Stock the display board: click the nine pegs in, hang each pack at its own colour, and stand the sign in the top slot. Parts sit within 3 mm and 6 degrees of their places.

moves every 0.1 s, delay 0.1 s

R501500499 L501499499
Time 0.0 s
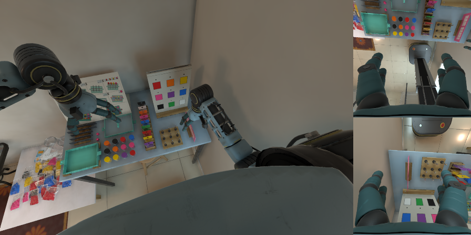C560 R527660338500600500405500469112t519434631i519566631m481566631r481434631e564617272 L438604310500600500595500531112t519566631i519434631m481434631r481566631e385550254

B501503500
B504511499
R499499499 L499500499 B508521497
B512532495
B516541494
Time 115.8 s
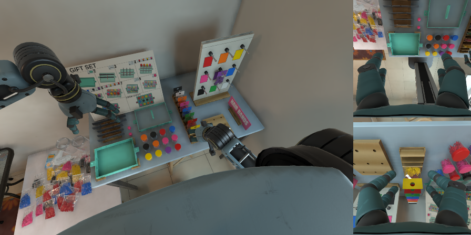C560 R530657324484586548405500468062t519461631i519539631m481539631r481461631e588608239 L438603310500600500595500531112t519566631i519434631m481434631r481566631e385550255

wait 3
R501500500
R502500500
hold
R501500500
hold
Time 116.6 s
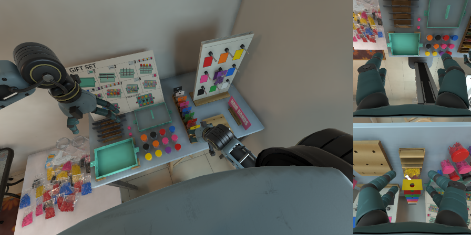C560 R530657323484587547405500468062t519461631i519539631m481539631r481461631e588608238 L438603310500600500595500531112t519566631i519434631m481434631r481566631e385550255

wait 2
R499503502
R498508505
R497515507
R496520508
R497520506500500500500
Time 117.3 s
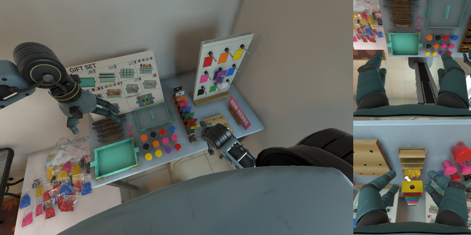C560 R529660325484587547405500468062t519461631i519539631m481539631r481461631e587609240 L438603310500600500595500531112t519566631i519434631m481434631r481566631e385550255

R499517503t500505500i500495500m500495500r500505500
R500510500
R501506499t500505500i500495500m500495500r500505500
Rt500505500i500495500m500495500r500505500
Rt500505499i500493499m500493499r500507499
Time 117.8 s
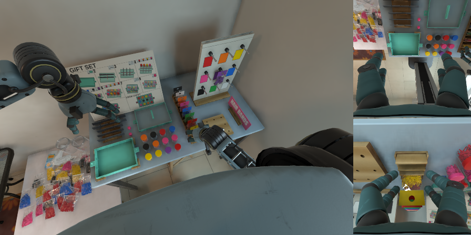C560 R529667327484587547405500468054t519465631i519535631m481535631r481464631e585610242 L438603310500600500595500531112t519566631i519434631m481434631r481566631e385550255

Rt500517496i500474493m500474493r500526493
R500499499t500505500i500492499m500491499r500509499
R500496499t500496502i500506502m500501501r500500501
R500492499i500513503
R501485499
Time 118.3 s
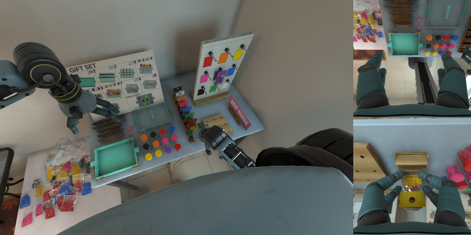C560 R529667327484587547405500468032t519474630i519522629m481531631r481469631e585610242 L438603310500600500595500531112t519566631i519434631m481434631r481566631e385550255

R501477500
R504467502e502499501
R508460505
R517454511m500498500
R528451518
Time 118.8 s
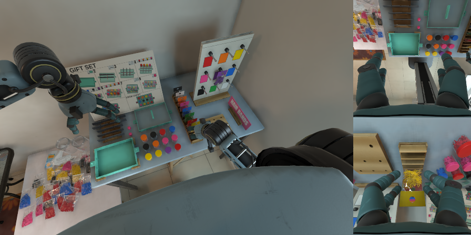C560 R530656328484587547405500468045t519469631i519531631m481532631r481468632e587609242 L438603310500600500595500531112t519566631i519434631m481434631r481566631e385550255

R538450526r500502499
R545452532m500498499e519494524
R549455536e517494528
R551457539m500497499e515493531
R551459541r500502500e515492535
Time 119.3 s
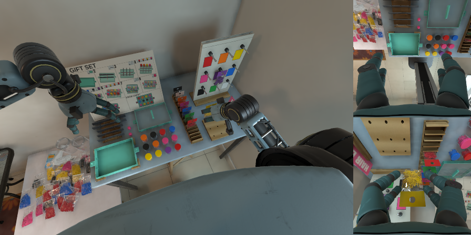C560 R546635339484587547405500468045t519469631i519531631m481532631r481468631e595607251 L438603310500600500595500531112t519566631i519434631m481434631r481566631e385550255

R550460543e514490538
R549461545r500503500e513488542
R548461547m500497500e513484544
R546463548e512480545
R543465549e511477545
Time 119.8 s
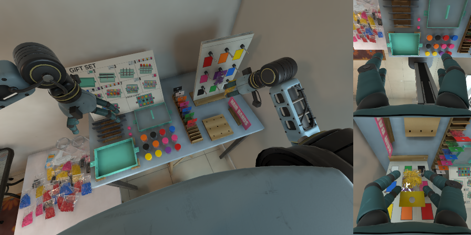C560 R568618358484587547405499468045t519469631i519531631m481532631r481468631e601602268 L438603310500600500595500531112t519566631i519434631m481434631r481566631e385550255

R536470546
R529475541r500504500
R519483531
R510490520
R503496509
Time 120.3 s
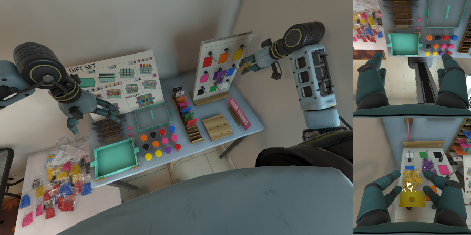C560 R583605378484587547405499468045t519469631i519531631m481532631r481468631e605592285 L438603310500600500595500531112t519566631i519434631m481434631r481566631e385550254

hold
Rm500496500r500504499
R500499499
hold
hold
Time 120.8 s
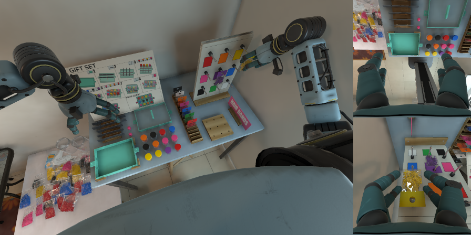C560 R584604380484587547405500468045t519469631i519531631m481532631r481469631e605591287 L438603310500600500595500531112t519566631i519434631m481434631r481566631e385550254

hold
R498499500
R497499501m500495499
R496499504
R496499507
R495499511
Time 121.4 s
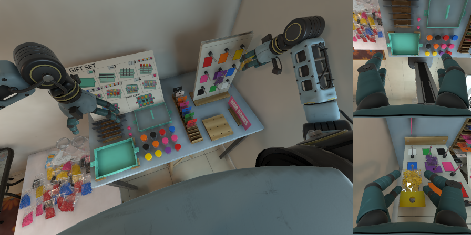C560 R584604381484587547405500468045t519469631i519531631m481531631r481469631e605590288 L438603310500600500595500531112t519566631i519434631m481434631r481566631e385550255

R494499514
R493499514
R494500513
R496501509
R497502504t500494499i500506500m500501499r500498499
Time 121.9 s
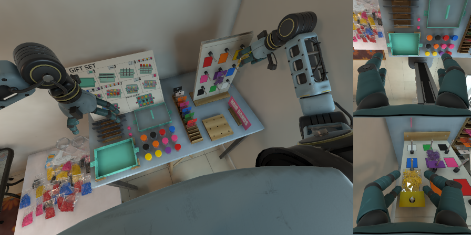C560 R582604387484587547405500468045t519469631i519531631m481531631r481469631e603588293 L438603310500600500595500531112t519566631i519434631m481434631r481566631e385550254

Rm500502499
R499500499m500503500r500497500
Rt500498500i500502500m500503500r500497500
Rm500503500
Rm500503500
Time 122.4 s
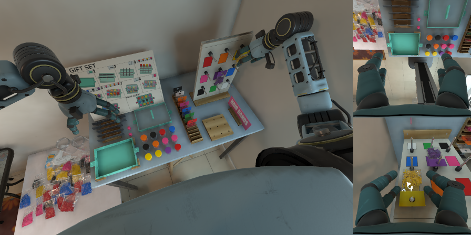C560 R581605389484587547405500468056t519464631i519536631m481534631r481466631e602588294 L438603310500600500595500531112t519566631i519434631m481434631r481566631e385550254

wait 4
R499499498
hold
R499498498
hold
hold
R501499494
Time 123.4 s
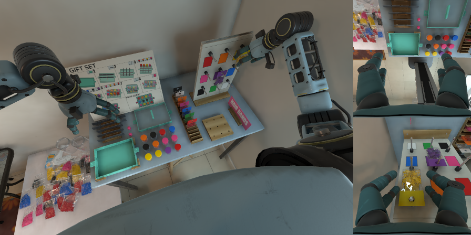C560 R581605389484587547405500468057t519463631i519536631m481536631r481464630e602588294 L438603310500600500595500531112t519566631i519434631m481434631r481566631e385550254

R502500489
R501502480
R498507472
R488515463
R478524458e498523466
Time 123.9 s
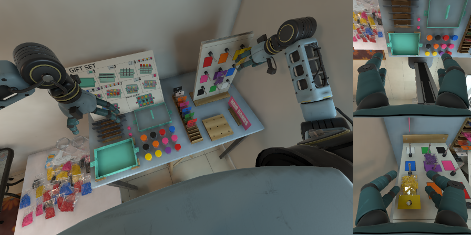C560 R581606383484587548405500469057t519463631i519536631m481536631r481464630e604590289 L438603310500600500595500531112t519566631i519434631m481434631r481566631e385550254

R466532455e493525464
R458537455e490525463
R454540455e489522463
R453541455e488519464
R452541456e487516466
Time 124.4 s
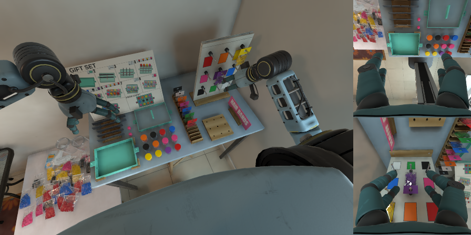C560 R567620365485587548405501469057t519463631i519536631m481536631r481464630e602601273 L438603310500600500595500531112t519566631i519434631m481434631r481566631e385550255

R452541457t500497500i500503500m500503500r500496500e485514468
R451542457e484513470
R452542457e483512471
R452542458e481512472
R454542460e479511475
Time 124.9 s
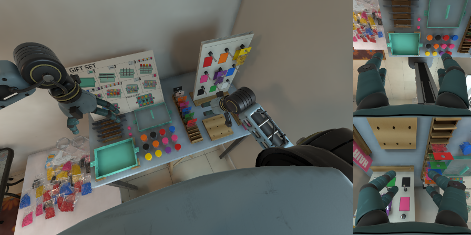C560 R543640345485587548405501469062t519460631i519539631m481539631r481461630e595607258 L438603310500600500595500531112t519566631i519434631m481434631r481566631e385550255

R459539466e479509479
R466535473
R477525482
R486517489
R494509495
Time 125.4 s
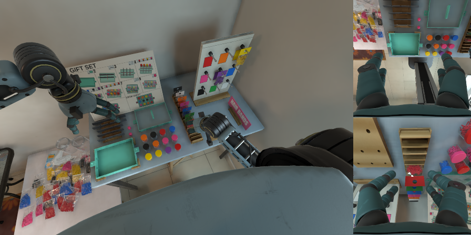C560 R528656333485587548405500469062t519460631i519539631m481539631r481461630e587611249 L438603310500600500595500531112t519566631i519434631m481434631r481566631e385550255

hold
hold
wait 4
R502500500
hold
hold
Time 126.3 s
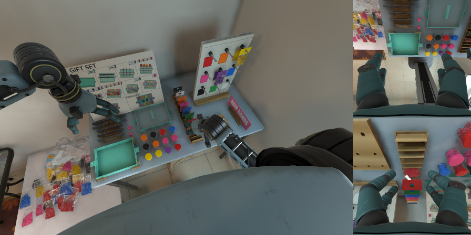C560 R527657332484587547405500468062t519460631i519539631m481539631r481461630e586611249 L438603310500600500595500531112t519566631i519434631m481434631r481566631e385550255

hold
hold
R499502501
R498504503
R497509505
R497512507
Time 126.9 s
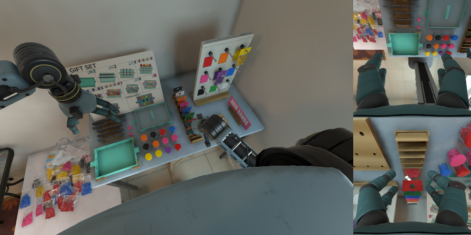C560 R527659333484587547405500468062t519460631i519539631m481539631r481461630e586611249 L438603310500600500595500531112t519566631i519434631m481434631r481566631e385550255

R497516507
R498517505
R499515503
R500511501t500505500i500495500m500495500r500506500
R500507499
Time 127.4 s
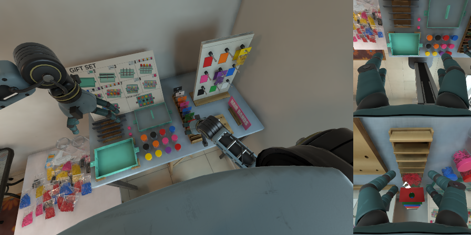C560 R526666336484587547405500468062t519460631i519539631m481539631r481461630e584613251 L438603310500600500595500531112t519566631i519434631m481434631r481566631e385550255

R500504499t500505500i500495500m500495500
Rt500505500i500495500m500495500r500505500
Rt500510499i500484498m500484498r500515498
Rt500503500i500497500m500497500r500502500
Rt500511498i500482496m500481496r500519496
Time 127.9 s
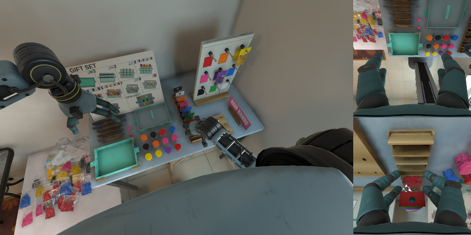C560 R525667336484587547405500468039t519471630i519527630m481531631r481469630e583613252 L438603310500600500595500531112t519566631i519434631m481434631r481566631e385550255

R501497499t500497501i500505501m500500501r500500501
R501493499
R501485499
R501477499
R502468501m500499499e501500502
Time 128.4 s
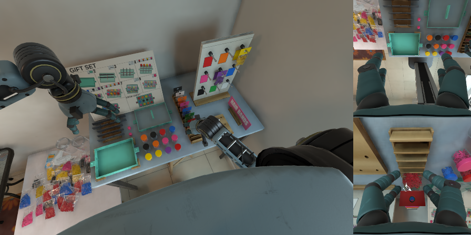C560 R526664336484587547405500468044t519469631i519530631m481532632r481468631e584613252 L438603310500600500595500531112t519566631i519434631m481434631r481566631e385550255

R504460503r500502500
R509451509m500498499
R515445514
R522440522
R527439528r500502499e504498534
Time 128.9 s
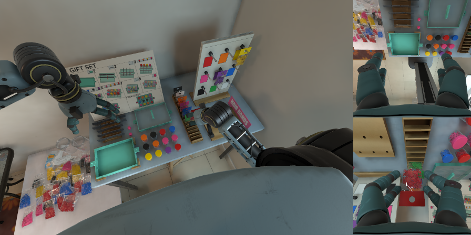C560 R529644340484587547405500468045t519469631i519531631m481532631r481468632e586612255 L438603310500600500595500531112t519566631i519434631m481434631r481566631e385550255

R529439533m500498500r500503499
R529440536
R527442539
R525445541m500497500
R522452539
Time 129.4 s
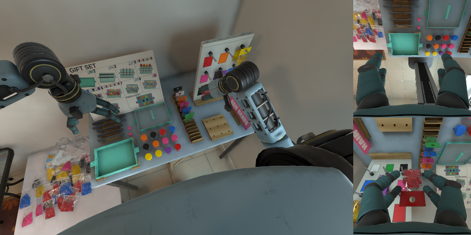C560 R541618355484587547405500468045t519469631i519531631m481532631r481469631e588610272 L438603310500600500595500531112t519566631i519434631m481434631r481566631e385550255

R517460535e494485542
R511473526
R505484517m500496500r500503500
R502492508
hold
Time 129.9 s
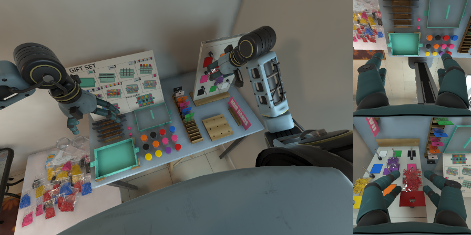C560 R547605367484587547405500468045t519469631i519531631m481532631r481468631e586604289 L438603310500600500595500531112t519566631i519434631m481434631r481566631e385550254

hold
Rm500496499
hold
hold
Rr500504499
Rm500497499
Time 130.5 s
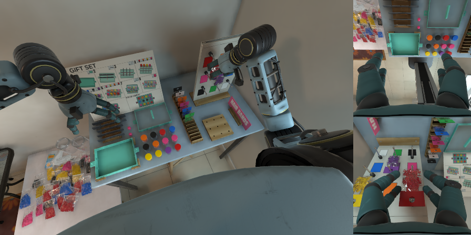C560 R547604368484587547405500468045t519469631i519531631m481531631r481468631e586604290 L438603310500600500595500531112t519566631i519434631m481434631r481566631e385550254

R499500498
Rr500504500
Rr500504500
R500499499
hold
Rm500496500r500505499
R500499500
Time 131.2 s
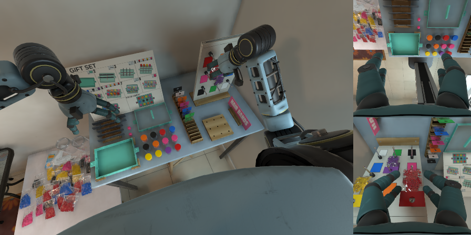C560 R547604368484587547405500468045t519469631i519531631m481531631r481469631e586604290 L438603310500600500595500531112t519566631i519434631m481434631r481566631e385550254

R499499502
R498499505
R497499509
R496499512
R495499514
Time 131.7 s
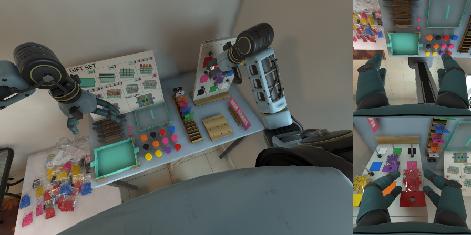C560 R546604370484587547405500468045t519469631i519531631m481532631r481469631e585603292 L438603310500600500595500531112t519566631i519434631m481434631r481566631e385550255

R495500514m500495500
R495501513
R496501509r500504500
R497501505
Rt500495500i500506500m500501499r500497500
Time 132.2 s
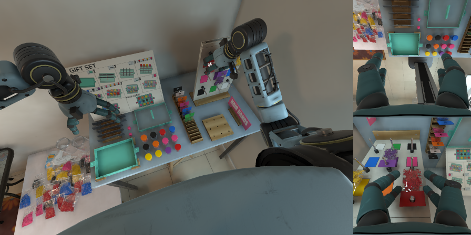C560 R544605376484587547405500468045t519469631i519531631m481532632r481469631e583602296 L438603310500600500595500531112t519566631i519434631m481434631r481566631e385550254

Rm500502499r500497500
Rm500503500r500496500
Rm500503500r500497500
Rm500503500
Rr500498500
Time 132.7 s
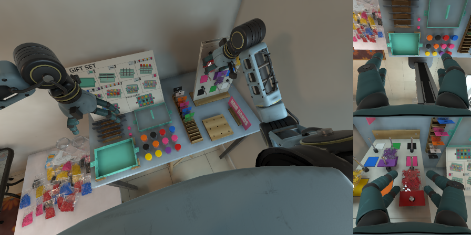C560 R544605377484587547405500468056t519464631i519536631m481534631r481465631e583602296 L438603310500600500595500531112t519566631i519434631m481434631r481566631e385550254

hold
Rm500501500
hold
hold
R502500495
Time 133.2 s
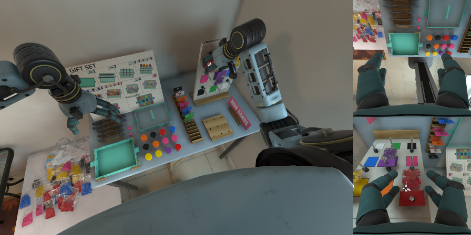C560 R544605377484587547405500468056t519464631i519536631m481536631r481464631e583602296 L438603310500600500595500531112t519566631i519434631m481434631r481566631e385550254

R503500490
R504504481
R502510473
R497522465e506516469
R490534461e504518461
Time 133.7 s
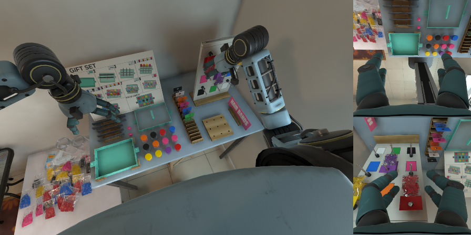C560 R545607370484587548405500469056t519464631i519536631m481536631r481464631e585603291 L438603310500600500595500531112t519566631i519434631m481434631r481566631e385550254

R482546460e501518455
R477554461t500496500i500503500m500503500r500497500e500515453
R474558462e498513454
R473560463m500503500
R472561465
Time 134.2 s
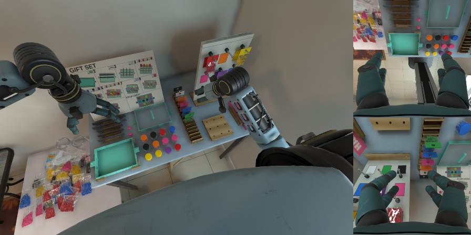C560 R536629354485587548405500469061t519461631i519538631m481538631r481462631e586611272 L438603310500600500595500531112t519566631i519434631m481434631r481566631e385550255

R473560468
R476555473
R481547480
R487534487
R492522493e492503493
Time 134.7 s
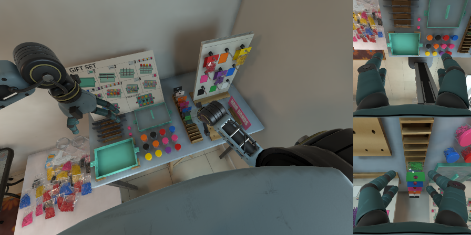C560 R525653342485587547405500469062t519460631i519539631m481539631r481461631e584613259 L438603310500600500595500531112t519566631i519434631m481434631r481566631e385550255

R496511496
hold
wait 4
R501499500
R501499501
hold
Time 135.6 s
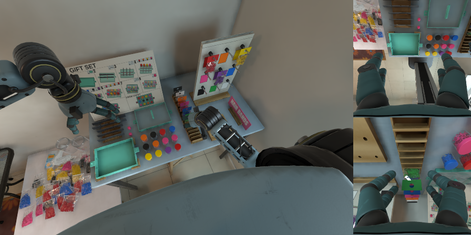C560 R524657341484587547405500468062t519460631i519539631m481539631r481461631e582614257 L438603310500600500595500531112t519566631i519434631m481434631r481566631e385550255

hold
hold
R500501501
R500504503
R498509505
R497513507
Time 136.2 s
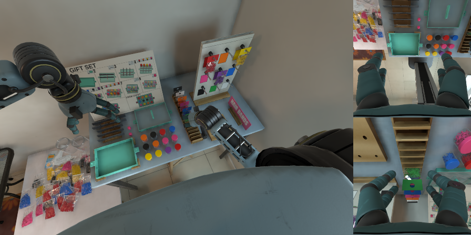C560 R524658342484587547405500468062t519460631i519539631m481539631r481461631e582614257 L438603310500600500595500531112t519566631i519434631m481434631r481566631e385550255

R497517507
R498518505
R499515502
R500511500t500505500i500495500m500495500r500505500
R501507499
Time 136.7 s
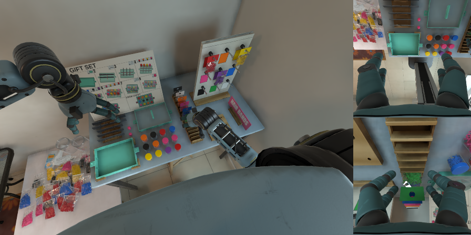C560 R523665345484587547405500468062t519460631i519539631m481539631r481461631e580615259 L438603310500600500595500531112t519566631i519434631m481434631r481566631e385550255

R501504499t500505500i500495500m500495500r500505500
Rt500505500i500495500m500495500r500505500
Rt500505499i500492499m500492499r500508499
Rt500518496i500473493m500473493r500527493
Rt500506499i500491499m500491499r500509499
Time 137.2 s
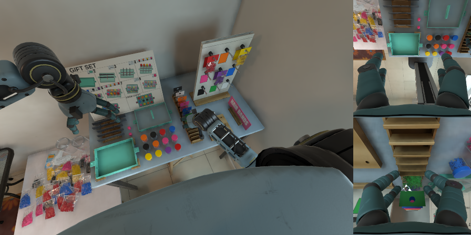C560 R523667345484587547405500468047t519468631i519531631m481532631r481468631e579615259 L438603310500600500595500531112t519566631i519434631m481434631r481566631e385550255

R500497499t500496501i500506501m500500501r500499500
R500492499m500501501
R500484499
R502477500m500499500
R507471502
